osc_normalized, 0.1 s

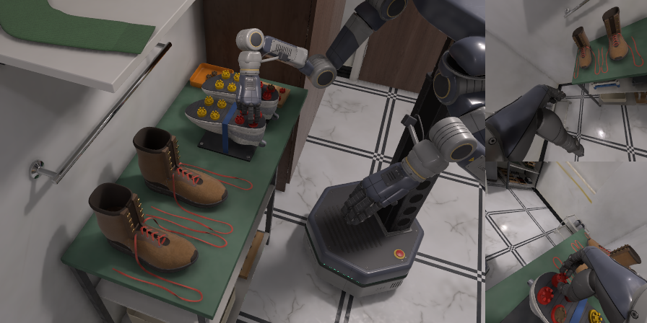R 544 -56 185, 0 0 -100, 24 97 0, 16, tips 15 31 124, 24 62 126, 6 61 125, -10 42 56, -22 42 51. L 403 442 333, 0 0 -100, -100 0 0, 96, tips 15 12 123, 21 -106 124, 4 -106 125, -13 -107 122, -28 -104 102. Base. Camera 825 924 1144, -16 -63 -76, -97 23 1

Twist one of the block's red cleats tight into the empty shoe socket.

[0.001, 0.001, -0.018, 0.000, 0.000, 0.000, 0.97, 0.000, 0.000, 0.000, 0.000, 0.000, 0.000, 0.000, 0.000, 0.000, 0.000, 0.000, 0.000, 0.000, 0.000, 0.000, 0.000, 0.000, 0.000, 0.000, 0.000, 0.000, -1.00, 0.000, 0.000, 0.000, 0.000, 0.000, 0.000, 0.000, 0.000, 0.000, 0.000, 0.000, 0.000, 0.000, 0.000, 0.000, 0.000, 0.000, 0.000]
